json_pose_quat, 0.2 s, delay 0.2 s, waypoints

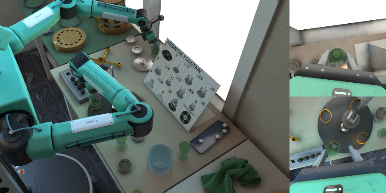R 420 31 141, 19 1 -98, 0 -100 -1, 74. L 856 231 116, 38 -9 -92, -24 -97 0, 53. Base. Camera 197 -875 1174, 31 57 -76, 89 -46 1
{"right": {"position": [0.420, 0.031, 0.141], "rotation": [0.003, -0.996, 0.000, -0.094], "gripper": 0.074}, "left": {"position": [0.856, 0.231, 0.116], "rotation": [0.024, 0.973, -0.117, 0.199], "gripper": 0.053}, "base": [0.000, 0.000, 0.000]}

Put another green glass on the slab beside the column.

{"right": {"position": [0.424, -0.019, 0.147], "rotation": [0.001, -0.995, 0.000, -0.098]}, "left": {"position": [0.823, 0.223, 0.131], "rotation": [0.022, 0.975, -0.098, 0.199], "gripper": 0.049}}
